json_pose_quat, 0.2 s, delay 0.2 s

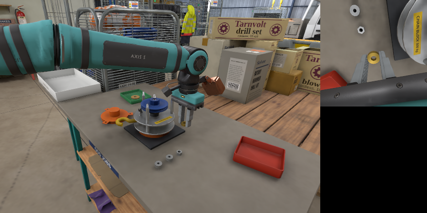R 727 -150 110, 0 0 -100, 2 100 0, 24. Base. Camera 260 -521 454, 61 66 -43, 74 -67 2
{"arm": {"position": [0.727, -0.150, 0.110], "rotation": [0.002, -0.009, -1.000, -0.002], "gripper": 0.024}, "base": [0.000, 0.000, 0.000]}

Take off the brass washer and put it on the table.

{"arm": {"position": [0.730, -0.175, 0.036], "rotation": [0.002, -0.009, -1.000, 0.000], "gripper": 0.000}}
